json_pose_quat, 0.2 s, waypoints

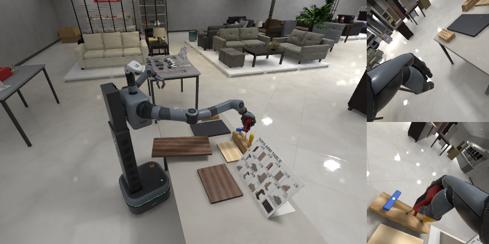R 752 -533 957, 3 -3 -100, 92 -39 4, 35, tips 21 23 123, 26 74 124, 6 75 125, -14 68 121. L 463 403 1001, -1 0 -100, -91 42 0, 11, tips 17 -33 124, 25 -60 125, 6 -61 125, -14 -60 121. Base. Camera -314 -1309 1799, 43 71 -56, 85 -53 -1
{"right": {"position": [0.752, -0.533, 0.957], "rotation": [0.023, 0.832, 0.554, 0.004], "gripper": 0.035, "thumb": [0.021, 0.023, 0.123], "index": [0.026, 0.074, 0.124], "middle": [0.006, 0.075, 0.125], "ring": [-0.014, 0.068, 0.121]}, "left": {"position": [0.463, 0.403, 1.001], "rotation": [0.004, 0.539, -0.842, 0.000], "gripper": 0.011, "thumb": [0.017, -0.033, 0.124], "index": [0.025, -0.060, 0.125], "middle": [0.006, -0.061, 0.125], "ring": [-0.014, -0.060, 0.121]}, "base": [0.000, 0.000, 0.000]}

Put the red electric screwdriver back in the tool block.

{"right": {"position": [0.753, -0.533, 0.960], "rotation": [0.022, 0.832, 0.554, 0.004], "gripper": 0.020, "thumb": [0.025, 0.068, 0.102], "index": [0.023, 0.045, 0.114], "middle": [0.006, 0.056, 0.118], "ring": [-0.015, 0.068, 0.121]}, "left": {"position": [0.464, 0.402, 1.001], "rotation": [0.004, 0.539, -0.842, -0.001], "gripper": 0.012, "index": [0.025, -0.061, 0.125]}}
